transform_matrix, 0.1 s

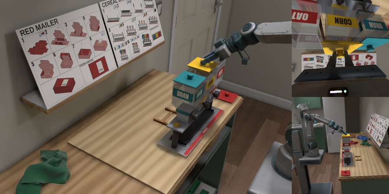R 525 -65 377, 72 21 -66, -27 96 0, 24. Base. Camera 52 1110 967, 46 -71 -54, -82 -56 4
matrix: -0.639 -0.275 0.719 0.525 -0.179 0.962 0.209 -0.065 -0.748 0.005 -0.663 0.377; gripper: 0.024
base: 0.000 0.000 0.000

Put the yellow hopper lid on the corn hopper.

matrix: -0.638 -0.275 0.719 0.525 -0.178 0.961 0.210 -0.062 -0.749 0.006 -0.662 0.365; gripper: 0.015
